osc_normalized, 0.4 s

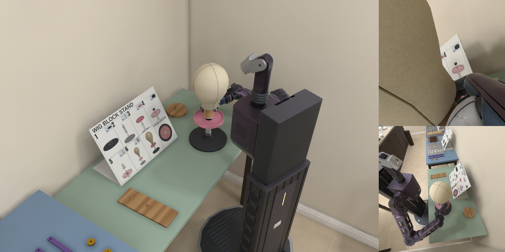R 363 -9 202, -56 82 -11, 82 57 0, 46, tips 15 8 104, 19 67 105, 4 68 105, -10 69 102, -22 70 91. Base. Camera -740 923 1288, 62 -46 -64, -59 -80 0

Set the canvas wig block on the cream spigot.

[0.138, -0.200, 0.027, 0.000, 0.000, 0.000, -1.00, -0.012, -0.091, -0.001, -0.008, 0.108, -0.003, -0.007, 0.099, -0.004, 0.000, 0.086, 0.001, -0.004, 0.070, -0.020, 0.000, 0.000, 0.000]
